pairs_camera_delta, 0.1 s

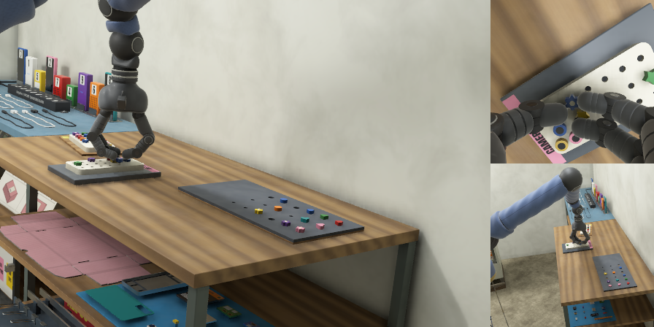R -290 -13 1689, -10 97 22, -99 -8 -7, 6, tips 0 -16 159, 15 14 161, -15 10 159. Base. Camera 429, 9 -97 -22

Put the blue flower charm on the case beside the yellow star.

position x=+0 y=+2 z=+2 grip=-3 thumb thumb_x=+0 thumb_y=+2 thumb_z=-1 index index_x=+0 index_y=-3 index_z=-1 middle middle_x=+0 middle_y=+0 middle_z=+0 | base forward=+0 left=+0 turn_left=+0.0
